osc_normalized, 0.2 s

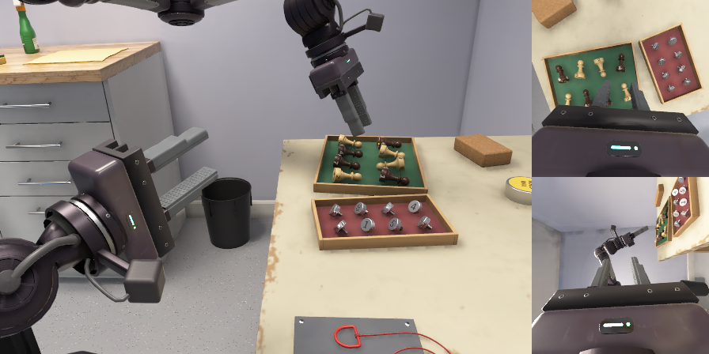R 451 220 181, -14 98 15, -2 15 -99, 38. L 401 588 111, 39 18 -90, 33 -94 -4, 36. Camera 803 -10 350, -67 61 -43, 69 72 -5

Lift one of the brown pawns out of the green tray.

[0.000, 0.000, 0.000, 0.000, 0.000, 0.000, 0.31, 0.067, 0.034, -0.149, 0.000, 0.000, 0.000, 0.35]
